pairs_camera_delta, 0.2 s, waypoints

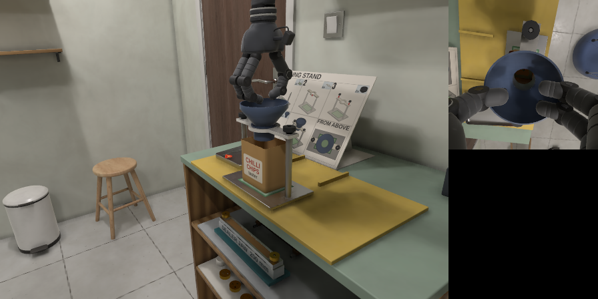R 98 -121 737, 5 94 34, -82 24 -52, 38, tips 0 -32 159, 15 29 160, -15 29 160. Base. Camera 386, -5 -94 -34

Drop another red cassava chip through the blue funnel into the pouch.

position x=-10 y=-15 z=+15 rotation rx=-0.2 ry=-0.2 rz=+0.5 thumb thumb_x=+0 thumb_y=+0 thumb_z=+0 index index_x=+0 index_y=+0 index_z=+0 middle middle_x=+0 middle_y=+0 middle_z=+0 | base forward=+0 left=+0 turn_left=+0.0
